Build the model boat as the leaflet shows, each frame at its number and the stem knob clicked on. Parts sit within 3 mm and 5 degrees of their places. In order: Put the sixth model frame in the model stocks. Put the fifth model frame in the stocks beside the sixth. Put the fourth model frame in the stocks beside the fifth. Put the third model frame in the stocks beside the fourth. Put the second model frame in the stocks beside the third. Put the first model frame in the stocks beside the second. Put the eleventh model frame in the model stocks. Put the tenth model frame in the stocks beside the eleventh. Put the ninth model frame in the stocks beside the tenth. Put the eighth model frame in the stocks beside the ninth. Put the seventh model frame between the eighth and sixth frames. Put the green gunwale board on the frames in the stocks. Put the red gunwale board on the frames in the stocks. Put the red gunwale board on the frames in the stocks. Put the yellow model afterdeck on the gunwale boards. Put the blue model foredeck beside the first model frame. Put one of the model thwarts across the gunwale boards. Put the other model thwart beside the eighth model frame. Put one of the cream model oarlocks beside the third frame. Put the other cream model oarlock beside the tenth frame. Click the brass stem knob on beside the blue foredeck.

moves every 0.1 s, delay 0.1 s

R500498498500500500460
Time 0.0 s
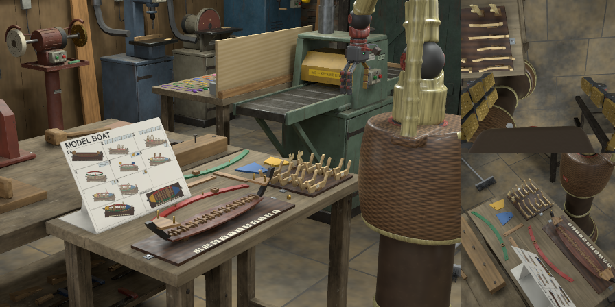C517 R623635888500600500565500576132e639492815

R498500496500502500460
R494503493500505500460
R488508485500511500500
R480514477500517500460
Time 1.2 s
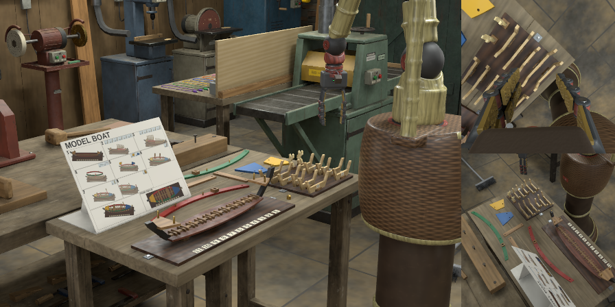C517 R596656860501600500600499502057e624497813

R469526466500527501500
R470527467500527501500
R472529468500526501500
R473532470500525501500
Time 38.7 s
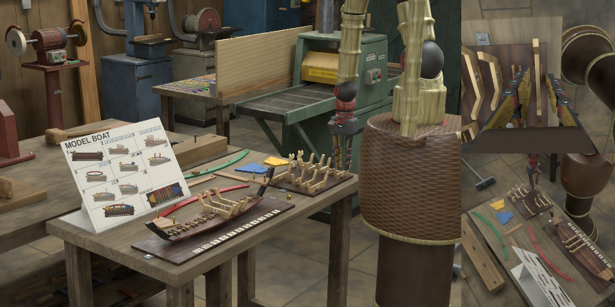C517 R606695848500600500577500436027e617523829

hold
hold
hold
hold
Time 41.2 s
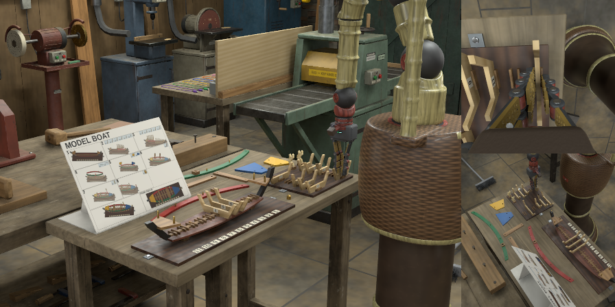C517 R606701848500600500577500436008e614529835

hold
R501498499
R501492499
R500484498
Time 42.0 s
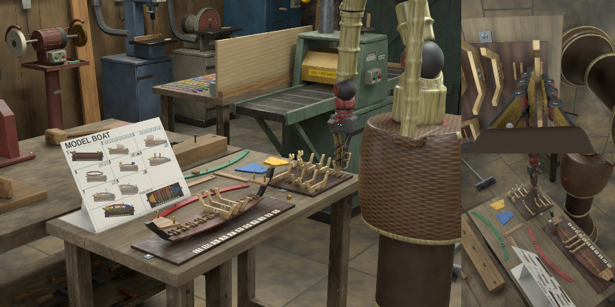C517 R605691847500600500578501438008e615520829

R465473468500484500500
R462478465499482500500
R461482463499481500500
R460485463499481501500
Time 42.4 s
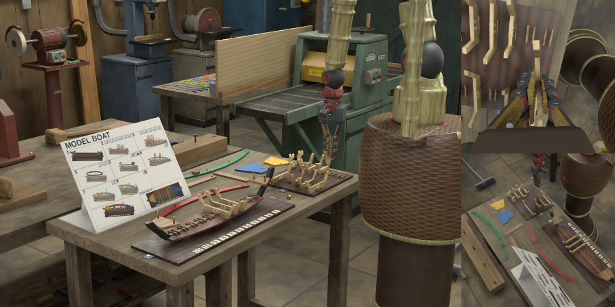C517 R591680835500600501590500457008e608509814

R460487463499481501500
R460488463499480501500
R460489463499480500500
R460491463499481500500
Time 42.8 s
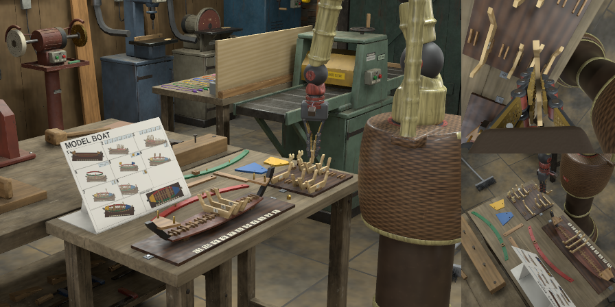C517 R573674819500600501599500484008e600505799

R460491463498481501500
R460491463498480501500
R460491463499481501500
R459492464499481501500
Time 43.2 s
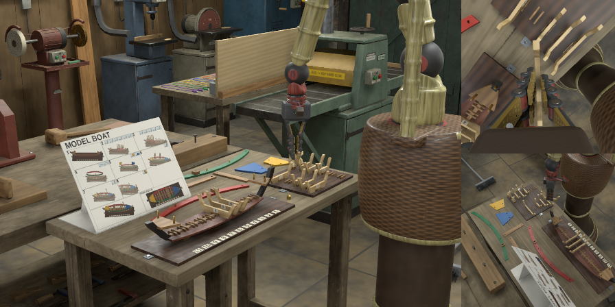C517 R556670803500600501599500513008e593504787

R460494464499480501500
R460495463499480500500
R459497463499481500500
R460501463499481501500
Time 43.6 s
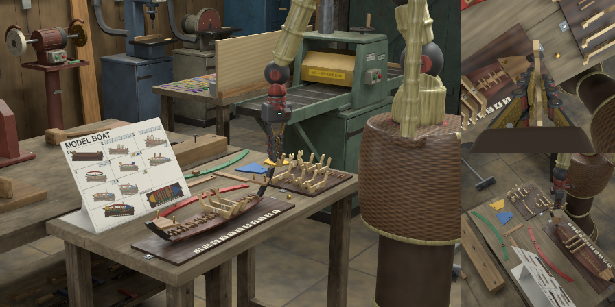C517 R538668788500600501592499540008e586506777

R460506464499481501500
R461511464499481501500
R464520467499482501500
R468528471499485501500
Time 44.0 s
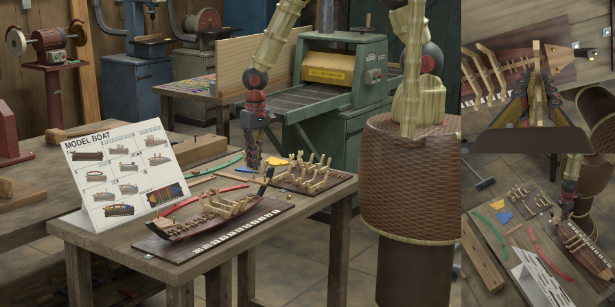C517 R520670772500600501577499564008e576512768

R478536479499489501500
R488538488499493501500
R496531495
R500519499
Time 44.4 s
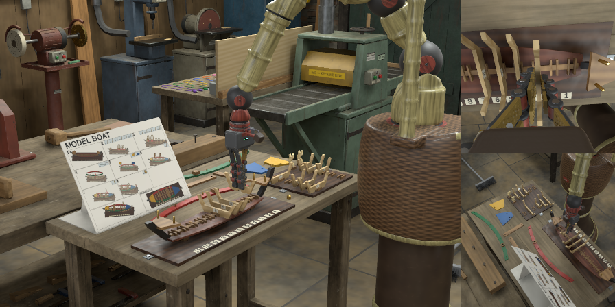C517 R510685763501600501565499576008e564526763

R502508500
hold
R501499500
hold
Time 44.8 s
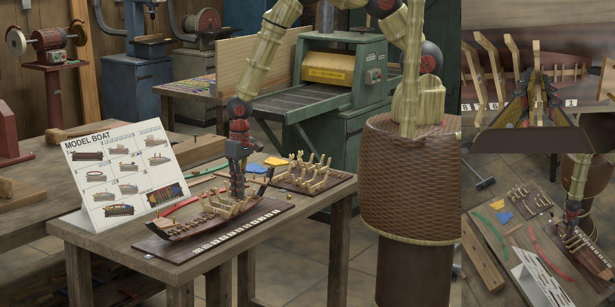C517 R509690763500600500564500577008e562530763

hold
hold
R502498501
R503498502
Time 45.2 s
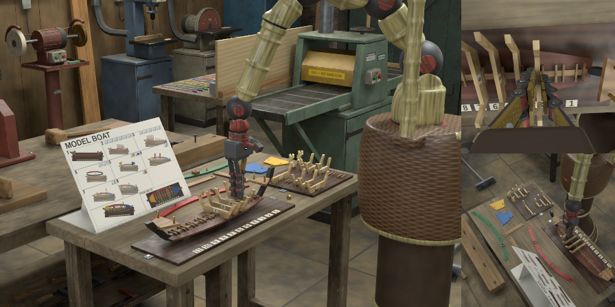C517 R509691762500600500564500577008e562530763

hold
hold
hold
R501499500
R501501500501499500500
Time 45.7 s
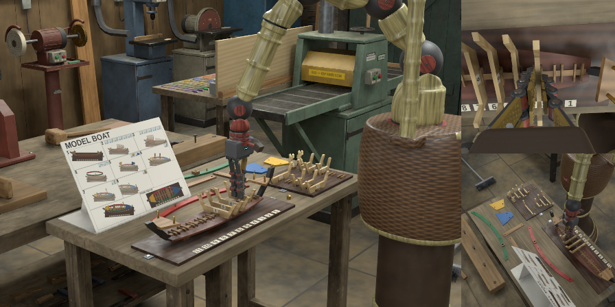C517 R509691763500600500564500577008e562530763

R501503500
R501504500
R501503500
R501503501
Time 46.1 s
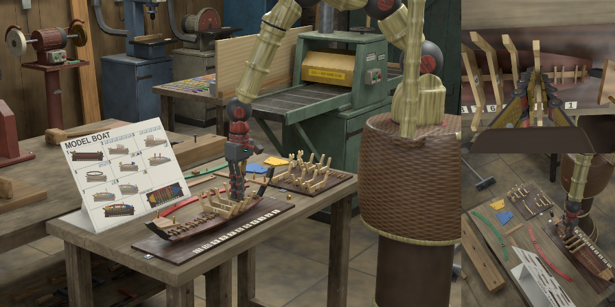C517 R509692763500600501564499577008e561531763

R501503500
R502504500
hold
hold
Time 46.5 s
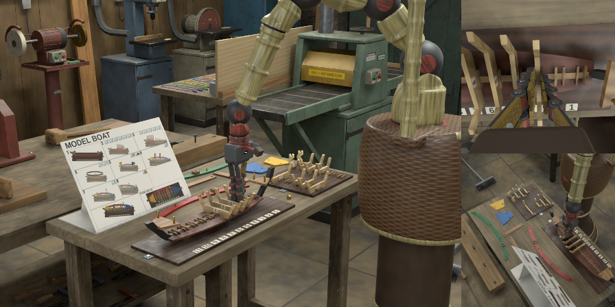C517 R509694763500600501564499577008e560533763

R501499500
hold
hold
R501499500500500500515
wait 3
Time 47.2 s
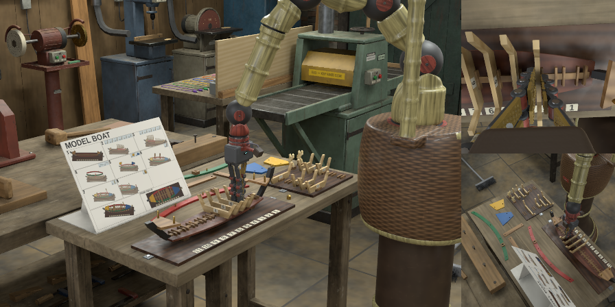C517 R509694763500600501564499577009e560533763

hold
hold
R502494500
R502487500
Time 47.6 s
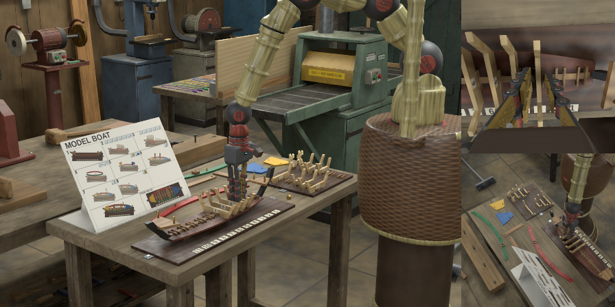C517 R509694763500600501564499577023e560533763

R502476502500500501503
R504465504500501500500
R509461512500505500500
R515462524500510500500
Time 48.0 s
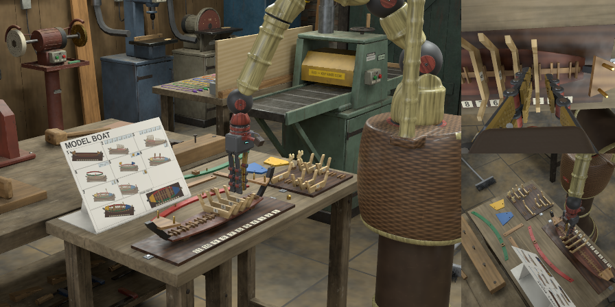C517 R510683764500600501565500576025e564526763

R522469535500514500500
R526477543500517500500
R528486546500518499500
R529491547500519499500
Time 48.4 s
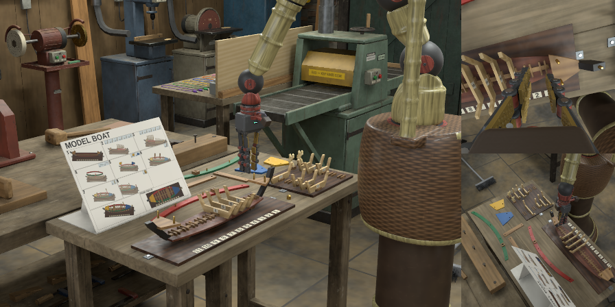C517 R519672780499600501580501560026e574514771

R529495547500520500500
R529498547501520500500
R529499548501519500500
R530501548500519499500
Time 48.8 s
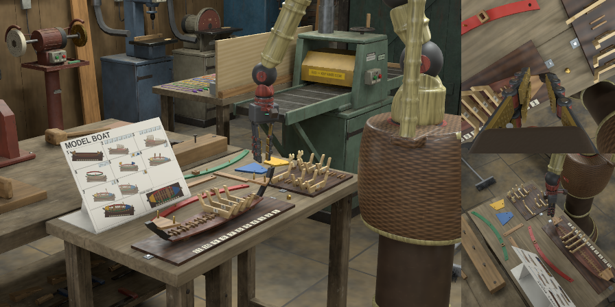C517 R531671800499600500594501535026e581511783

R529502548500519500500
R529503548501519500500
R529503547501520499500
R529503547501520499500
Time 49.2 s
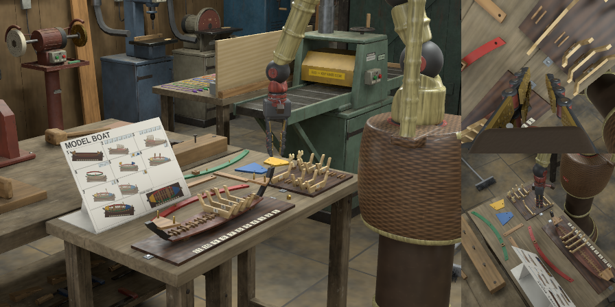C517 R544672821499600500600501507026e588510796

R529504548501519500500
R529505548501519500500
R529506548501519499500
R529507548501519499500
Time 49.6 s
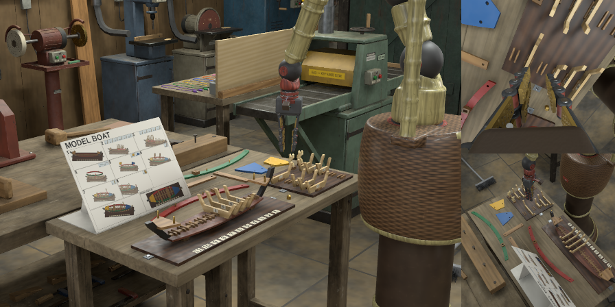C517 R556674841499600500598501478026e594512808

R529509548501520500500
R529511548501520500500
R527514546501518500500
R525519544501517500500
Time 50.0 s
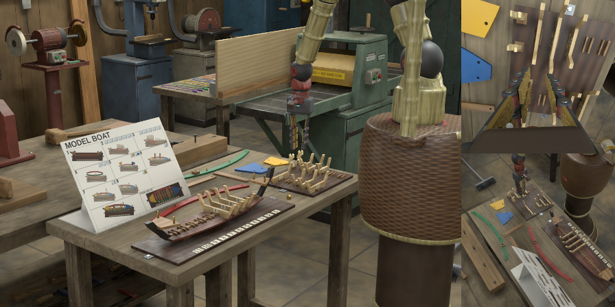C517 R568679861499600499587500451026e600517821

R520524534501514499500
R512528520501508499500
R505526508501503500500
R501520501501501500500
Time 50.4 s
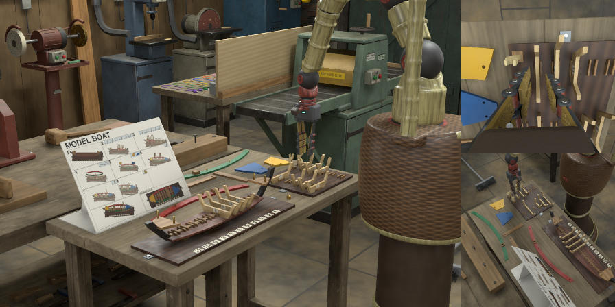C517 R576690874500600499578500437026e603526833

R500512499
hold
hold
hold
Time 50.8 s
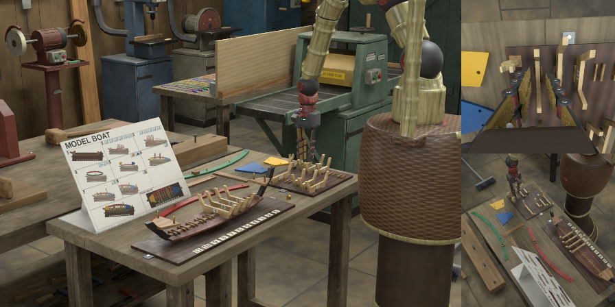C517 R576695874500600500577500436026e602531836

hold
hold
R499499498
hold
hold
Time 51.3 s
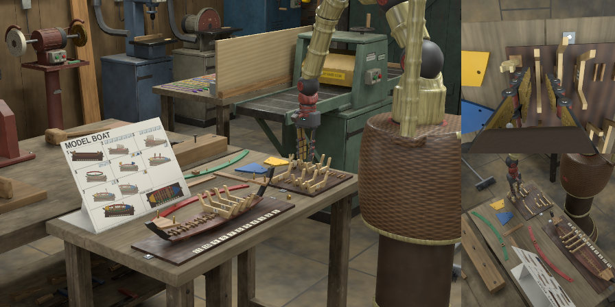C517 R575695874500600500577500436026e602531836

hold
R500501498
R500504497
R500509498
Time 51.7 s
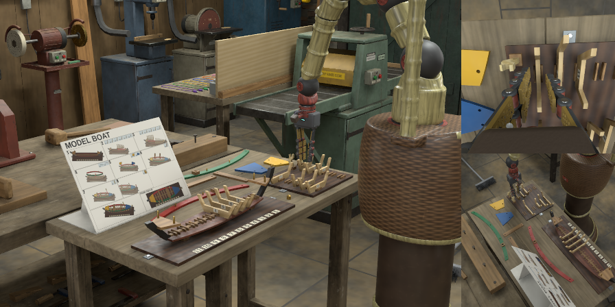C517 R575696874500600500577500437026e602532836

R500511499
R501510499
R501506499
R501502499
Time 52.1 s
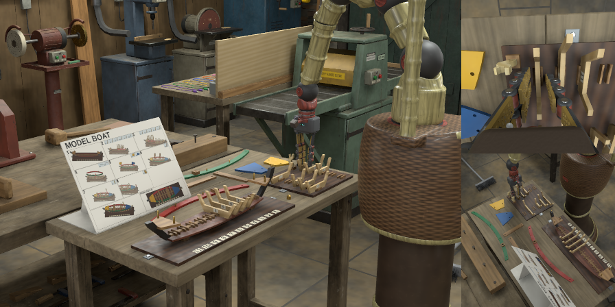C517 R575700873500600500577500437026e600536837

hold
hold
R500498499500500501474
hold
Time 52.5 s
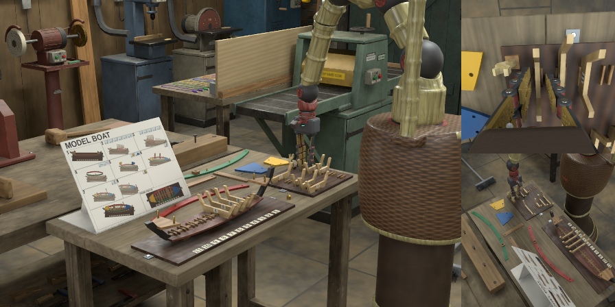C517 R575701873500600500577500436026e600536837

hold
hold
hold
hold
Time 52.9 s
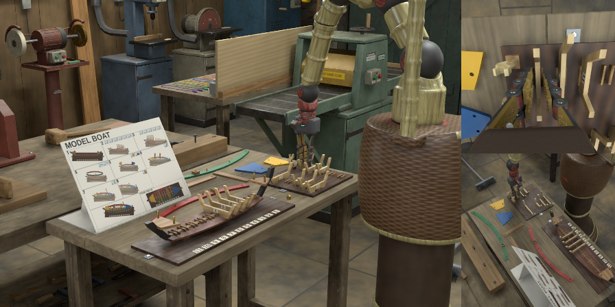C517 R575701873499600500577501437013e600536838

hold
hold
hold
hold
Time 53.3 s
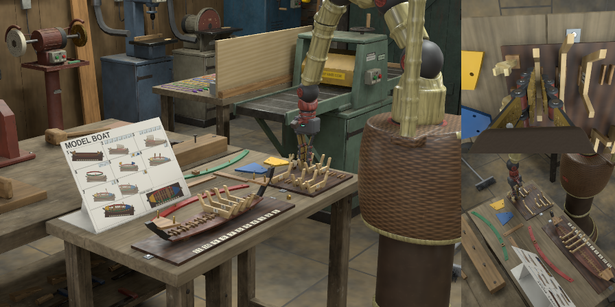C517 R575701873499600500577501437008e600536838

R501497499
R501492499
R501485499
R499475496500499500500
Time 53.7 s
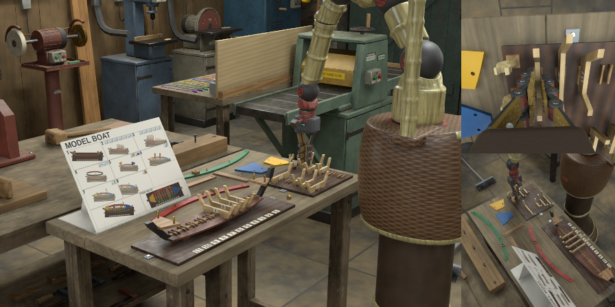C517 R575699873499600500577501436008e601535837

R496467491500497499500
R489464480500492499500
R482467468500486500500
R478473460500483500500
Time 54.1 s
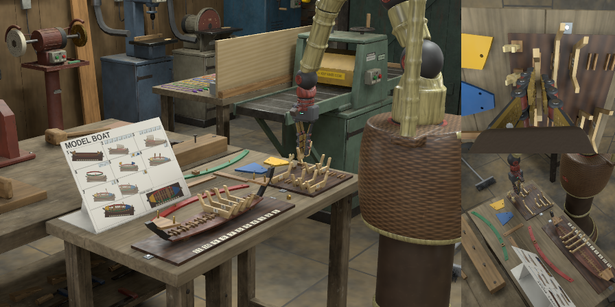C517 R572686868499600500582501443008e602525830

R476478457500482500500
R476482456499481500500
R476484456499481500500
R476486456499481500500
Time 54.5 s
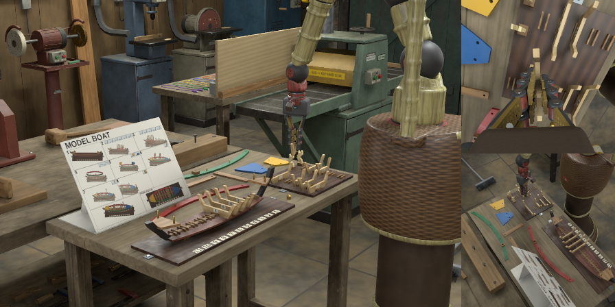C517 R561677849500600501595501468008e597516817

R476488457499481500500
R477490456499481500500
R477490456499481501500
R477490457499481501500
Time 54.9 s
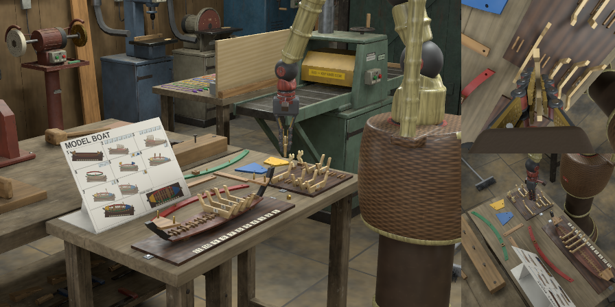C517 R550672831500600501600500495008e592511804

R477491457499481500500
R476492457499481500500
R476493457499481501500
R476494457499481501500
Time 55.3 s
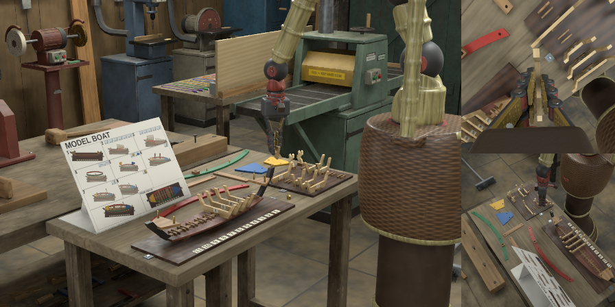C517 R540669812500600501597500523008e588509792

R476495457499481500500
R476498457499481500500
R476501457499481500500
R476505457499481501500
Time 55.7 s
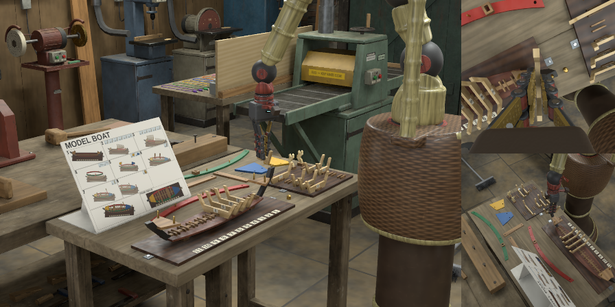C517 R529668793500600501587499549008e583509781

R477511457499481501500
R478520460499482501500
R481529464499484500500
R487536475499489500500
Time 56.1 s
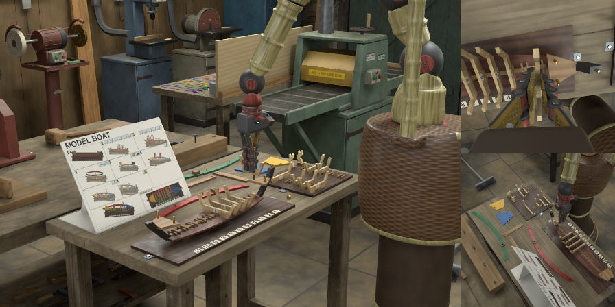C517 R519675776500600501571499571008e575515771

R493537486499493501500
R498530494
R500518499
R501507500
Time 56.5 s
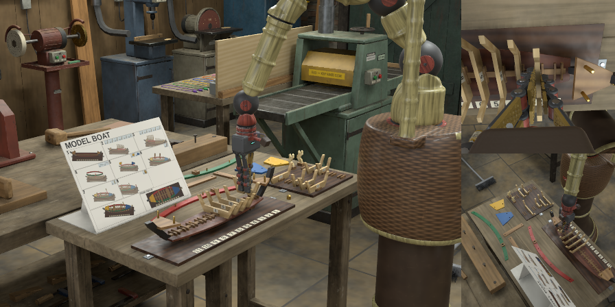C517 R515689770500600500564500577008e566526768

hold
R502500500
hold
hold
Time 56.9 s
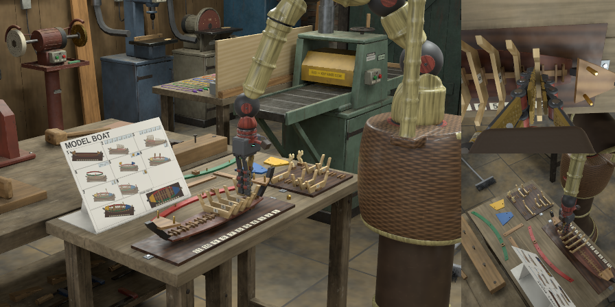C517 R515690770499600500564500577008e565528768

hold
R502497501
hold
R502498501
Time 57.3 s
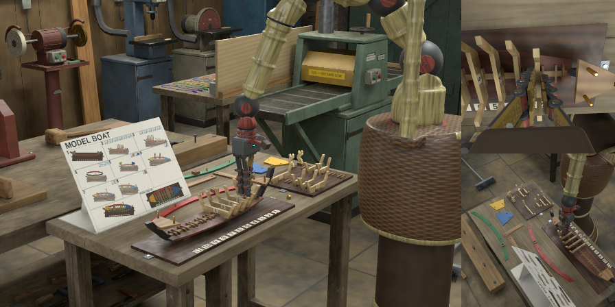C517 R515690770499600500564500577008e565528768

hold
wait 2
R502499500
R502501501
R502503501500500499500
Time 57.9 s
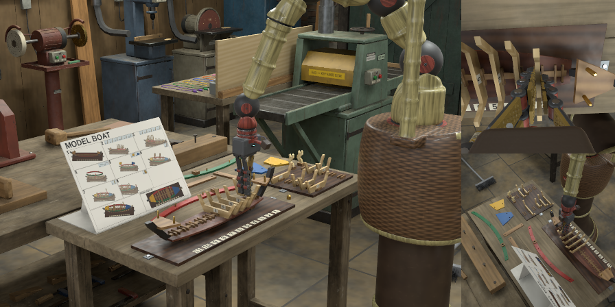C517 R515691770500600500564500577008e565528768

R501504500
R501503500
R501503500
R502503500
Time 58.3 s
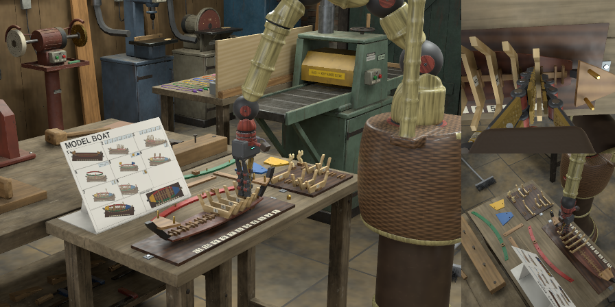C517 R515693770501600500564500577008e564530768

R502504500
hold
R501501500
hold
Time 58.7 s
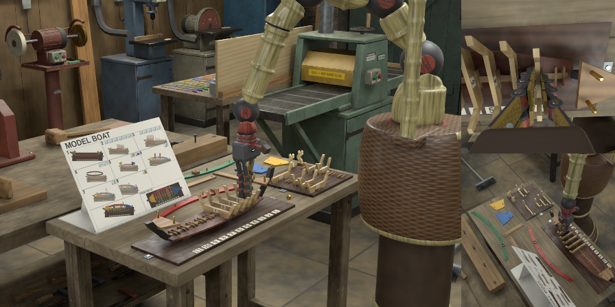C517 R515694770501600500564500577008e563532768

hold
hold
R501498500500500501515
hold
hold
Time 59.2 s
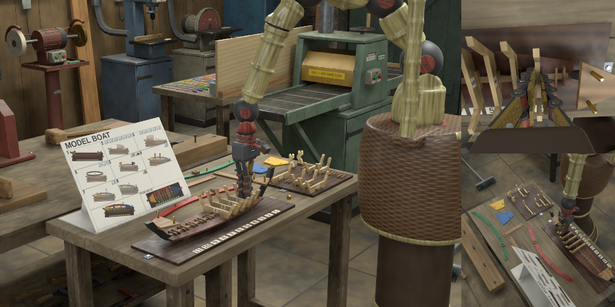C517 R515694770500600500564500577008e563532768

hold
hold
hold
hold
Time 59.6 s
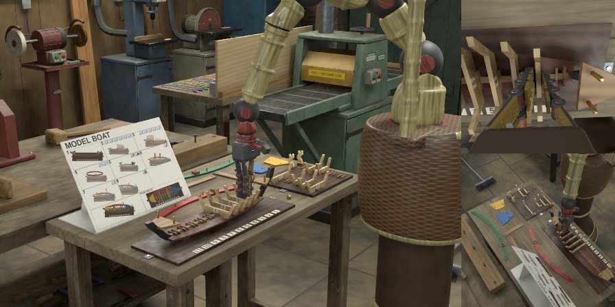C517 R515694770500600500564500577018e563531768

hold
R502494501
R502488500500500499500
R502477501500500499540
